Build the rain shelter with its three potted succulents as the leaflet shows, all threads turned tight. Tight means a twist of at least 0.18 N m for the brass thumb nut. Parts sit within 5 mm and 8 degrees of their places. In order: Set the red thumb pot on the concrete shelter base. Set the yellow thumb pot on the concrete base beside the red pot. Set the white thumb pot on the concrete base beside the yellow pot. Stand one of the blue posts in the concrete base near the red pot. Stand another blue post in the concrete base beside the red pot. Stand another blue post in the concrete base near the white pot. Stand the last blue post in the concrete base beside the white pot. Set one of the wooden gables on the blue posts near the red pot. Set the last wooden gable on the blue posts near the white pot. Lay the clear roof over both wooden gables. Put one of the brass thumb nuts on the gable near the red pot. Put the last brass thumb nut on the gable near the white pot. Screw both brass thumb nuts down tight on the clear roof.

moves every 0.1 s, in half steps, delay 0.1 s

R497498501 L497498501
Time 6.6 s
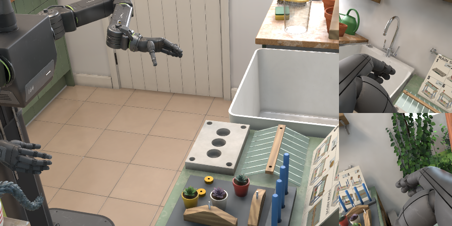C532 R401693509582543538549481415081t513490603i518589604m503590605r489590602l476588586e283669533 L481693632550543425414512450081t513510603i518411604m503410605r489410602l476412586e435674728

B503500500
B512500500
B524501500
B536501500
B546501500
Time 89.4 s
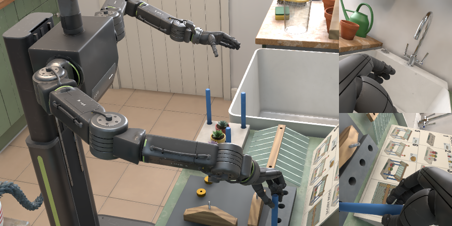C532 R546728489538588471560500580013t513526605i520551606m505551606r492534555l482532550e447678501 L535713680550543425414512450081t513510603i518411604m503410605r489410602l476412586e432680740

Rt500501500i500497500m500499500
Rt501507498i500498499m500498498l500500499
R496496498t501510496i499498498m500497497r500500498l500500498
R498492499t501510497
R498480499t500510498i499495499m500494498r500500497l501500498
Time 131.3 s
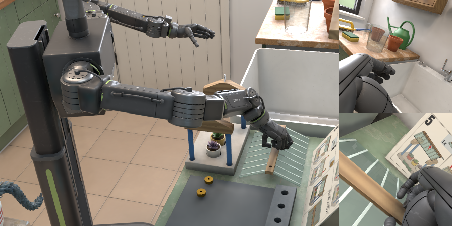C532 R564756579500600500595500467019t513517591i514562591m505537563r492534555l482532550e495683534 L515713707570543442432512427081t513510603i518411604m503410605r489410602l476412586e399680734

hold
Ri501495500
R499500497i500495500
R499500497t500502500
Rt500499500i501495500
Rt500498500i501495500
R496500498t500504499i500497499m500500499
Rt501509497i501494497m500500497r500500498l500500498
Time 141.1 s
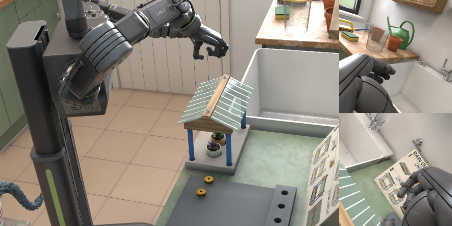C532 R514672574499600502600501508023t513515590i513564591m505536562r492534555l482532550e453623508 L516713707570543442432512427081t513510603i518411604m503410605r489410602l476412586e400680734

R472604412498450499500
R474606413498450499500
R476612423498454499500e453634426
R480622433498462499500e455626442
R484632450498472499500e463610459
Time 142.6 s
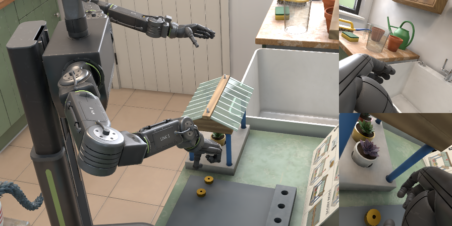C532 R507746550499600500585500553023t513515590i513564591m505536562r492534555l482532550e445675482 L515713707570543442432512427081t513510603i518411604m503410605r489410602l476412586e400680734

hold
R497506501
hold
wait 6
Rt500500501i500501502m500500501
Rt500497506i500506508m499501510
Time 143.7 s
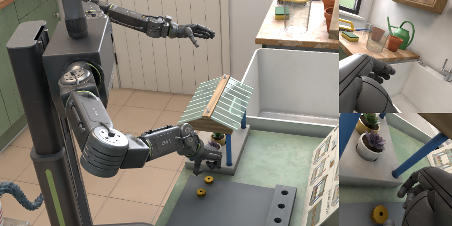C532 R507750551500600500585500552023t513515590i513564591m505536562r492534555l482533550e447676483 L515713707570543442432512427081t513510603i518411604m503410605r489410602l476412586e400680734

Rt501488512i501516513m499512529
Rt500480512i505521510m499531539
Rt501479506i506515505m501548531
Rt499487501i503506501m501541514
Rt499494499i503503500m501524502
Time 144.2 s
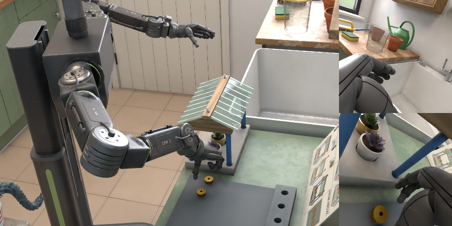C532 R507750551500600500585500552075t514493604i518587605m504574606r492534555l482532550e447676483 L515713707570543442432512427081t513510603i518411604m503410605r489410602l476412586e400680734

Rm500510499
hold
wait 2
R500504500t500510501i500495500m500494500
R499510502t500515501i500489500m500489500
R499520502498500499500t500515501i500490500m500488500
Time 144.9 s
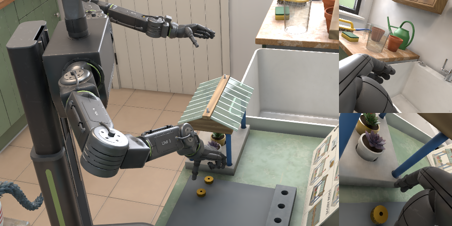C532 R507750551500600500585500552081t513492604i520586605m505589605r492534555l482532550e447677483 L515713707570543442432512427081t513510603i518411604m503410605r489410602l476412586e400680734

R500528500t500512500i500494499m500488500
R498532499t500512500i500493499m500488500
R498532499t500506500i500489500m500488500
R498524499t500505500i500490500m501495500
R498516499501500498500i500495500m501495500
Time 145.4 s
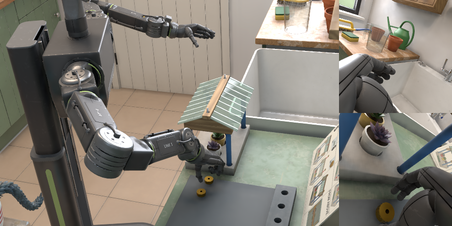C532 R508756551500600500585500552044t513512605i520570605m505569605r492534555l482532550e449678484 L515713707570543442432512427081t513510603i518411604m503410605r489410602l476412586e400680734

R498508499i500500499m500498500
Rt500506499i500498499m500495499r500500499l500501499
Rt499500500i500499500m500499500r500501500l501500500
Rt500504499i500496500m500497499r500500499
Rt500498500i500500501m500501500r500500501l500500501
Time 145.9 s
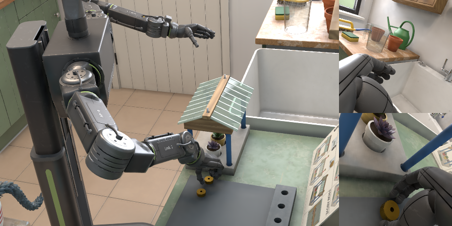C532 R508758551500600500585500552034t513517604i520563605m505563605r492534555l482533550e449679484 L515713707570543442432512427081t513510603i518411604m503410605r489410602l476412586e399680734

hold
R498500499t500504500i500496500m500496500
R498502499t500510501i500489500m500489501
Rt500511501i500488500m500489501
Rt500502500i500498500m500499500r500500499
Rt500507498i499498499m500498498r500500498l500500498
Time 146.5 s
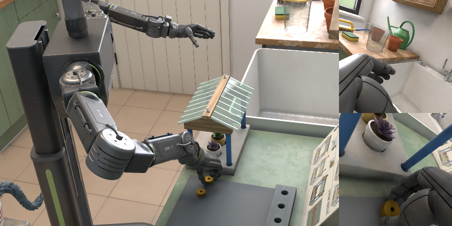C532 R508758551500600500585500552020t513522606i520555606m506556606r492534556l482533550e449679484 L515713707570543442432512427081t513510603i518411604m503410605r489410602l476412586e399680734

Rt501512496i499496498m499496497r500500497l501500498
R498492499
R498476499t501512497i499493498m500493498r500500498l501500498
R498456499r500500498
R498440499r500500498l500500498
R499430502r500500498l500500498
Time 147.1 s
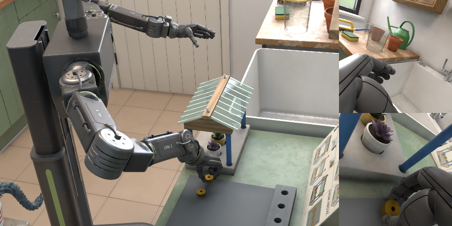C532 R507756551500600500585500552019t513524604i520555605m505556605r492534552l483533547e448679483 L516713707570543442432512427081t513510603i518411604m503410605r489410602l476412586e400680734

R499424502
R499422502500498500500r500500498l500501498
R499420502
R499418502
R499416502r500501498l500501499
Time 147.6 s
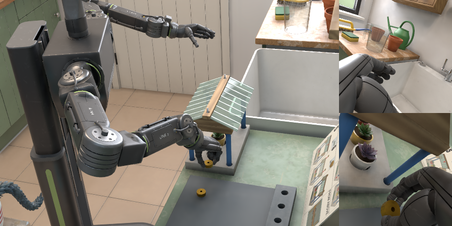C532 R508741551501600500585499553019t513523605i520555605m506556605r492534549l482534545e444675482 L515713707570543442432512427081t513510603i518411604m503410605r489410602l476412586e400680734

R498412504
R498410504500498500500
R500408506
R500404506500496500500r499501499l500500499
R501400509
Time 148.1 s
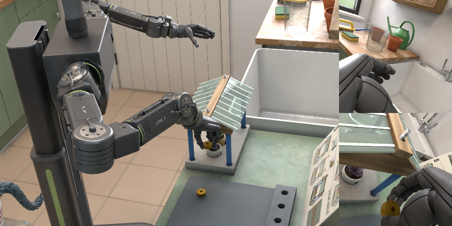C532 R508724552501600500585499553019t513523605i520555605m506556605r492534548l482535544e441672481 L515713707570543442432512427081t513510603i518411604m503410605r489410602l476412586e400680734

R502396510500496500500
R505394515499494502500
R506390522499492502500e527452513
R512392540500486500500
R519400564500476500500
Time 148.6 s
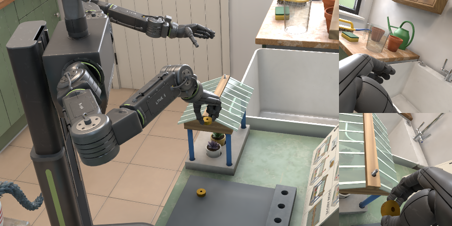C532 R509703554500600500583500556019t513523605i520555605m506556605r491535547l482535543e443666482 L515713707570543442432512427081t513510603i518411604m503410605r489410602l476412586e400680734

R526414587500468500500
R534424605500462500500
R538432616500458500500
R539436620502456501500e596444581
R538438622503456499500e592450591
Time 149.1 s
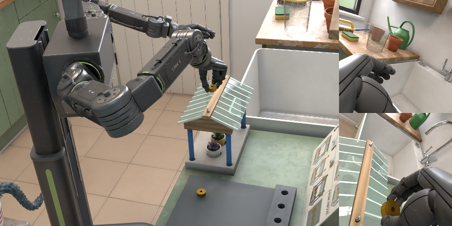C532 R515686571500600499569501572019t513523605i520555605m506556605r491535547l482535543e459654492 L516713707570543442432512427081t513510603i518411604m503410605r489410602l476412586e400680734

R538440622503456499500e587456597
R538440622503456499500
R540440623503456499500
R540442623501456498500
R540444623501456498500
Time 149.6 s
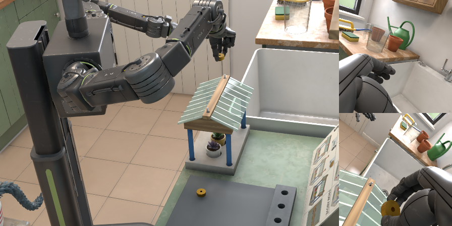C532 R523674595499600499544501590019t513523605i520555605m506556605r491535547l482535543e477645511 L515713707570543442432512427081t513510603i518411604m503410605r489410602l476412586e399680734

R535476612501458498500e560498621
R529530592503466499500e549520590
R520584565503476499500e539542553
R513620536503486499500e531558519
R508628518501492498500e523564501
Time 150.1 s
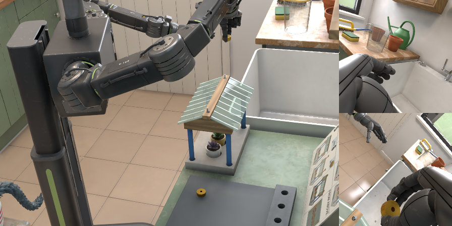C532 R529672617499600499519501598019t513523605i520555605m506556605r491535547l482535543e488646533 L515713707570543442432512427081t513510603i518411604m503410605r489410602l476412586e399680734

R502624505501496498500e519560495
R499606502e512548492
R498584499
R496556498
hold
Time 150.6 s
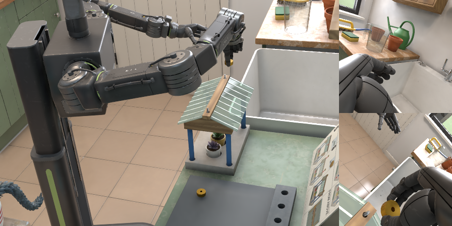C532 R531696620500600500515500599019t513523605i520555605m506556605r491535547l482535543e492656532 L515713707570543442432512427081t513510603i518411604m503410605r489410602l476412586e399680734

Rt500512496r500501500
hold
hold
hold
hold
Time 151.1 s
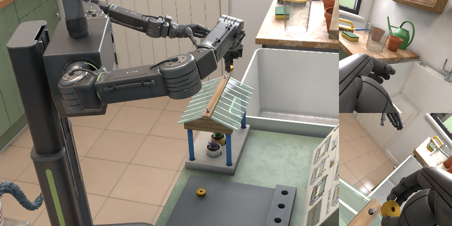C532 R531699620500600500515500599019t512523604i520555605m506556605r491536547l482535543e492658532 L515713707570543442432512427081t513510603i518411604m503410605r489410602l476412586e399680734

hold
hold
R497498497
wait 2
R494500498
R490502498
R487504499
R486504498
R484504498
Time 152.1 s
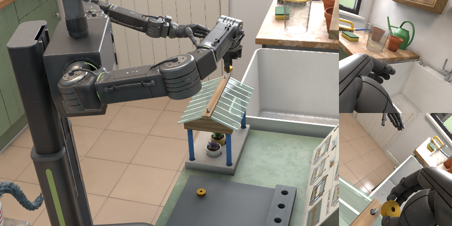C532 R530700619500600500515500599019t512523604i520555605m506556605r491536547l482535543e492658531 L515713707570543442432512427081t513510603i518411604m503410605r489410602l476412586e399680734

R484506498
R486508498
R489510500
R492512499
R494512498
